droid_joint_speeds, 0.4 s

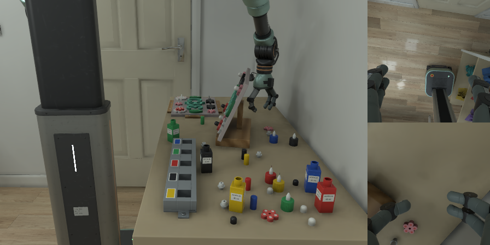R joints -45 62 66 88 -38 25, 131 -657 47, 1 0 -100, 51 -86 0, 54, tips 0 -36 134, 12 35 135, -12 35 135. L joints 35 -7 79 -6 -115 91, 579 187 287, 0 0 -100, 0 -100 0, 126, tips 0 75 145, 12 -74 147, -12 -74 147. Torso joints 930. Base. Camera -1062 -294 420, 94 -4 -33, -5 -100 0

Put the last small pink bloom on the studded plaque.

[-0.29, -0.15, -0.17, 0.48, 0.25, -0.59, 0.57, 0.000, 0.000, 0.000, 0.000, 0.000, 0.000, 0.000, 0.000, 0.000, 0.01, 0.00, -0.01, 0.00, 0.01, 0.00, 0.00, 0.000, 0.000, 0.000, 0.000, 0.000, 0.000, 0.000, 0.000, 0.000, 0.000, 0.000, 0.000, 0.000]
